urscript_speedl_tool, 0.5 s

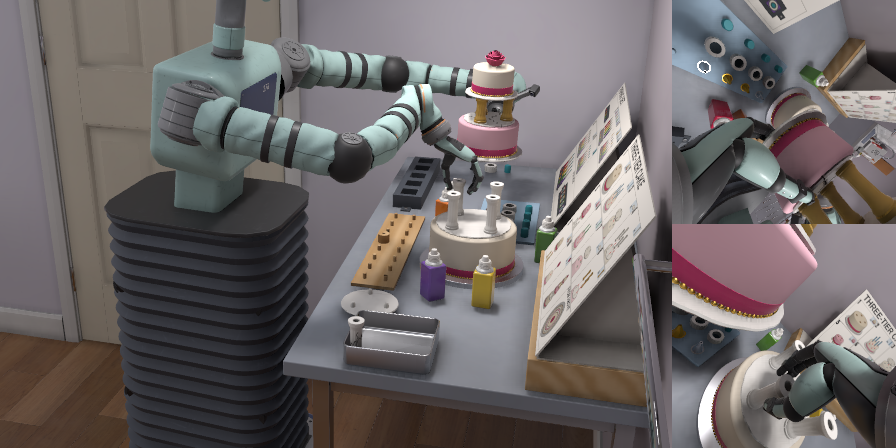R 263 650 1750, 0 100 0, 94 0 -34, 32, tips 12 17 104, 18 61 105, 3 62 105. L 356 572 1925, -37 -28 -89, 10 -96 26, 68, tips 13 -1 106, 17 -82 105, 4 -82 106. Base. Camera 813, 0 39 92, 100 0 0

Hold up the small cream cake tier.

speedl(in_tool([-0.012, -0.001, -0.063, 0.00, 0.00, 0.03]), a=5) # right
rq_move(139) # right
set_thumb([0.002, 0.001, 0.000]) # right
set_index([0.000, 0.000, 0.000]) # right
set_middle([0.000, 0.000, 0.000]) # right
speedl(in_tool([0.000, 0.000, 0.000, 0.00, 0.00, 0.00]), a=5) # left
rq_move(87) # left
set_thumb([0.000, 0.000, 0.000]) # left
set_index([0.000, 0.000, 0.000]) # left
set_middle([0.000, 0.000, 0.000]) # left
set_base([0.000, 0.000, 0.000])
